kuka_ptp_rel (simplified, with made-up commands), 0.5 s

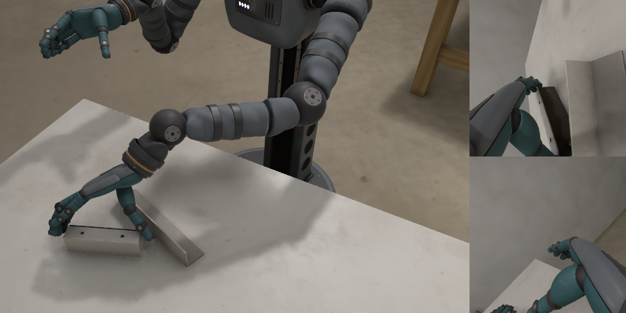R joints 12 23 -7 144 -2 -72 100, 480 -171 209, 80 54 -26, 58 -81 13, 96, tips 15 -12 123, 21 106 124, 4 106 125, -13 107 122, -28 104 102. L joints 65 16 -56 60 38 -48 -32, 679 89 31, 54 35 -77, -54 84 0, 96, tips 15 30 112, 21 -124 112, 4 -124 113, -13 -125 109, -29 -118 92. Torso joints 544. Camera 963 584 724, -58 -44 -69, -61 79 1

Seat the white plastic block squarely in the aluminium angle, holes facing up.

L: PTP_REL {A1 -0.47, A2 0.02, A3 0.09, A4 0.00, A5 -0.27, A6 0.73, A7 0.23}
L: SET_thumb({thumb_x -0.6, thumb_y -0.2, thumb_z 0.9})
L: SET_index({index_x 0.0, index_y 3.2, index_z 1.4})
L: SET_middle({middle_x 0.0, middle_y 6.4, middle_z 6.6})
L: SET_ring({ring_x 0.1, ring_y 8.6, ring_z 7.0})
L: SET_little({little_x 1.7, little_y 12.2, little_z 11.3})
